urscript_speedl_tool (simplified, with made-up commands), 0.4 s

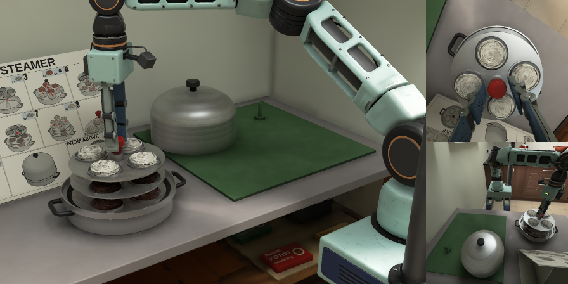R -195 467 1116, 0 100 -1, -18 -1 -98, 44. Base. Camera 636, 0 40 92, 100 0 0

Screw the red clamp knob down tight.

speedl(in_tool([0.000, 0.000, 0.000, 0.00, 0.00, -0.01]), a=5)
rq_move(210)
set_base([0.000, 0.000, 0.000])
